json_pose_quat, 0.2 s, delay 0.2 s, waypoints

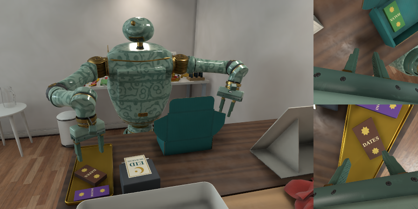R 616 -261 88, 0 -1 -100, 52 -85 1, 74. L 479 354 141, 10 -25 -96, -71 -69 11, 32. Base. Camera 1308 -156 518, -92 19 -34, 21 98 0
{"right": {"position": [0.616, -0.261, 0.088], "rotation": [0.003, 0.963, 0.271, 0.001], "gripper": 0.074}, "left": {"position": [0.479, 0.354, 0.141], "rotation": [0.100, 0.915, -0.378, 0.095], "gripper": 0.032}, "base": [0.000, 0.000, 0.000]}

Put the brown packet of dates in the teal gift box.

{"right": {"position": [0.640, -0.269, 0.078], "rotation": [0.006, 0.919, 0.394, 0.002]}, "left": {"position": [0.479, 0.354, 0.140], "rotation": [0.099, 0.916, -0.376, 0.095]}, "base": [-0.001, 0.000, 0.000]}
